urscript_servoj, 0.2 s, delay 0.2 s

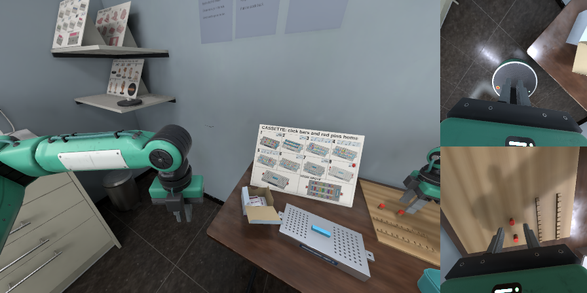R joints 113 87 -114 80 -88 89 -63, 477 -714 839, 0 1 -100, -83 56 1, 42. L joints 100 32 -80 128 106 -96 -84, 388 79 951, 0 -1 -100, -3 -100 1, 13. Torso joints 485. Base. Camera 144 -6 1301, 86 -3 -50, -4 -100 0
servoj([1.9734, 1.5180, -1.9858, 1.3974, -1.5364, 1.5602, -1.0983]) # right
rq_move(157) # right
servoj([1.7523, 0.5671, -1.3956, 2.2325, 1.8581, -1.6808, -1.4721]) # left
rq_move(224) # left
set_torso([0.485])
set_base([0.000, 0.000, 0.0000])

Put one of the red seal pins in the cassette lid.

servoj([2.0441, 1.5126, -2.0671, 1.3874, -1.5344, 1.5466, -1.1053]) # right
servoj([1.7511, 0.5669, -1.3949, 2.2325, 1.8578, -1.6813, -1.4720]) # left
set_base([0.000, 0.000, 0.0001])
